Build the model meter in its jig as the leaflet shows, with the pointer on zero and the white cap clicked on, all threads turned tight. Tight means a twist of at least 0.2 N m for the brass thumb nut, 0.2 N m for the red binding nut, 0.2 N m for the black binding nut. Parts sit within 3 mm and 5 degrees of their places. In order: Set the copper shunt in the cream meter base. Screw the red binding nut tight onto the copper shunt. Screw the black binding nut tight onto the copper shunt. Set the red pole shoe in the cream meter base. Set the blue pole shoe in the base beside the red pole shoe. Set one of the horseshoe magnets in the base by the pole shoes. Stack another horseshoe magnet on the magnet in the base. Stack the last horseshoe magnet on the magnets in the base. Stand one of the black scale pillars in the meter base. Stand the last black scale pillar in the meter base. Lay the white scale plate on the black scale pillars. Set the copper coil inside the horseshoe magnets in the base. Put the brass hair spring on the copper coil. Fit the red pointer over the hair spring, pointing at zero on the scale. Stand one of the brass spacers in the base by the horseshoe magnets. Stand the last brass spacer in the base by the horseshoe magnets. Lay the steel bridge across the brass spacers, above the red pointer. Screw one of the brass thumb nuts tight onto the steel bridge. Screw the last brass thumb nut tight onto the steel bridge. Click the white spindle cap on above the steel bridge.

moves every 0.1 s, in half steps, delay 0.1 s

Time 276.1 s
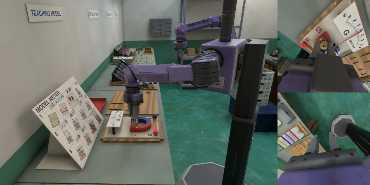C521 R575582642500600500593500463035e657514650 L488617475500600500440500580026e553548423

L500500500500508500500
L500500500500544500500
L500500500500586500500
L500500500500618500500
L500500500500632500500
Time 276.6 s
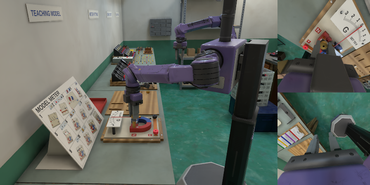C521 R575582642500600500593500463035e657514650 L488617475500600500465500594026e553549423

L500500500500634500500
L500500500500634500500
L500500500500634500500
L500500500500634500500
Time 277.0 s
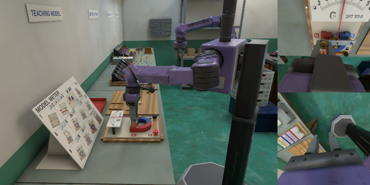C521 R575582642500600500593500463035e657514650 L488617475500600500541500591026e553552422

L500500500500636500500
L500500500500636500500
L500500500500634500500
L500500500500634500500
